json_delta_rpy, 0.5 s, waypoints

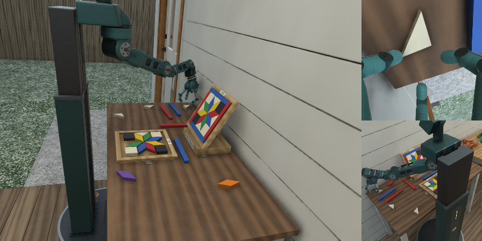R 528 373 858, -17 15 -97, -73 64 22, 63, tips 0 -40 148, 34 20 147, -34 20 147. Base. Camera 104 -1153 1431, 23 88 -42, 97 -21 9

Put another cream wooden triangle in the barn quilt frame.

{"arm": {"position": {"x": -4.5, "y": -24.7, "z": -2.1}, "rotation": {"roll": -5.4, "pitch": -7.0, "yaw": 6.8}, "grip": 0.26, "thumb": {"thumb_x": 0.0, "thumb_y": 13.4, "thumb_z": -11.4}, "index": {"index_x": -11.1, "index_y": -6.5, "index_z": -10.7}, "middle": {"middle_x": 10.8, "middle_y": -6.1, "middle_z": -10.6}}}
